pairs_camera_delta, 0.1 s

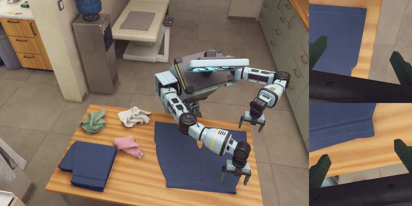R 420 414 1210, -4 87 49, 98 12 -14, 110. L 611 161 1457, 3 73 68, 95 19 -24, 110. Base. Camera 2033, 0 -72 -69

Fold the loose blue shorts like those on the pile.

R: position x=+0 y=+0 z=+0 | L: position x=-3 y=-1 z=+10 rotation rx=+0.2 ry=-3.3 rz=-2.3
